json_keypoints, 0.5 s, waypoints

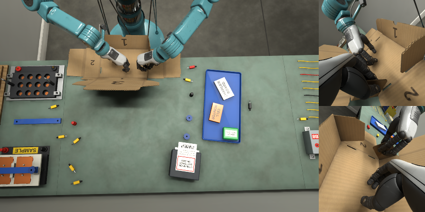R 444 -15 19, -2 -4 -100, 49 87 -5, 30, tips 15 24 124, 21 69 126, 4 69 126. L 474 113 56, 5 0 -100, 0 100 0, 0, tips 15 -37 124, 21 -50 125, 5 -52 124. Base. Camera 898 159 1007, -24 1 -97, 2 100 0
{"right": {"points": [446.9, -9.6, 138.6, 431.9, -36.1, 19.9, 456.5, 7.1, 17.6], "thumb": [14.9, 24.5, 124.1], "index": [20.8, 69.2, 125.6], "middle": [3.9, 69.2, 125.6]}, "left": {"points": [468.1, 112.1, 175.7, 474.2, 122.7, 55.9, 474.3, 102.7, 55.8], "thumb": [15.1, -37.1, 123.8], "index": [21.2, -50.2, 125.2], "middle": [4.7, -52.1, 124.4]}, "base": [0.0, 0.0, 0.000]}

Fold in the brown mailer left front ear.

{"right": {"points": [446.5, -9.0, 130.1, 429.4, -39.4, 12.2, 455.9, 6.9, 8.5], "thumb": [14.9, 24.6, 124.1], "index": [21.8, 76.8, 126.8], "middle": [4.0, 69.4, 125.4]}, "left": {"points": [428.1, 114.1, 136.6, 454.2, 123.3, 19.5, 454.3, 103.3, 19.6], "thumb": [16.0, -44.7, 121.5], "index": [20.2, -44.3, 122.9], "middle": [4.3, -50.5, 123.5]}, "base": [-0.2, -0.1, 0.000]}
